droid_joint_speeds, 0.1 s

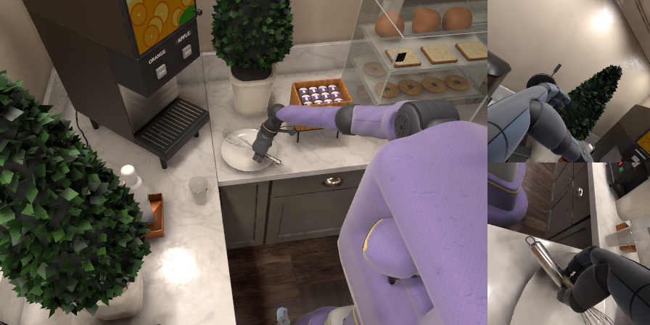R joints 2 47 9 41 78 -55 -112, 277 -672 898, 0 -40 -92, 64 71 -30, 13, tips 17 25 105, 26 54 106, 7 54 106. L joints 31 28 -21 132 -140 53 -85, 453 81 1416, 19 -98 -11, -98 -18 -5, 83, tips 17 11 104, 26 -92 107, 7 -92 107. Torso joints 585. Camera 490 229 1996, -10 -62 -78, -99 15 1

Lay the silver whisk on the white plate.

[0.11, -0.02, -0.03, -0.15, -0.01, 0.01, -0.09, 1.00, 0.000, 0.000, 0.000, 0.000, 0.000, 0.000, 0.000, 0.000, 0.000, 0.00, 0.00, 0.00, 0.00, 0.00, 0.00, 0.00, 0.00, 0.000, 0.000, 0.000, 0.000, 0.000, 0.000, 0.000, 0.000, 0.000, 0.000]
